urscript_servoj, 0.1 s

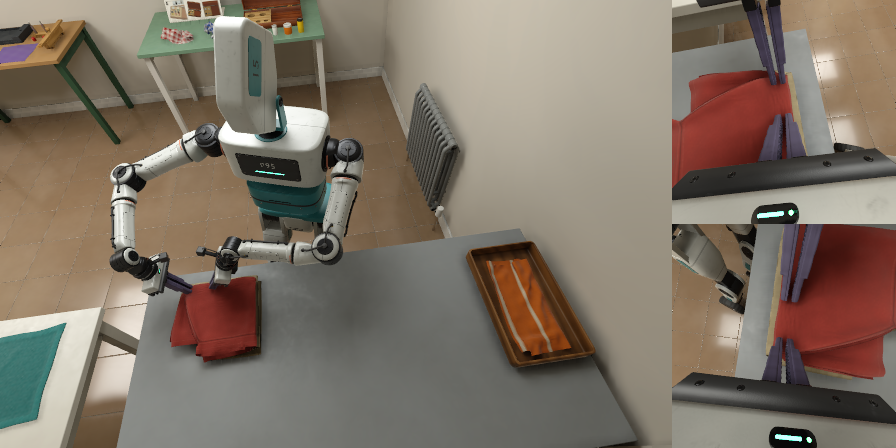R joints 70 59 -82 87 100 -78 -85, 458 -287 55, -11 33 -94, 94 33 0, 7. L joints 71 1 -92 87 60 -56 19, 425 -198 61, 18 -50 -85, -94 -33 0, 7. Torso joints 385. Base. Camera 817 391 1143, -56 -15 -82, -21 98 -4
servoj([1.2172, 1.0227, -1.4242, 1.5205, 1.7499, -1.3584, -1.4763]) # right
rq_move(241) # right
servoj([1.2306, 0.0243, -1.6095, 1.5170, 1.0557, -0.9740, 0.3321]) # left
rq_move(241) # left
set_torso([0.385])
set_base([0.000, 0.000, 0.0000])

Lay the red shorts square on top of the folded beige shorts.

servoj([1.2152, 1.0206, -1.4255, 1.5177, 1.7484, -1.3562, -1.4773]) # right
rq_move(238) # right
servoj([1.2271, 0.1009, -1.6186, 1.6187, 1.0324, -0.9788, 0.3629]) # left
rq_move(238) # left
set_torso([0.386])
set_base([0.000, 0.000, -0.0001])
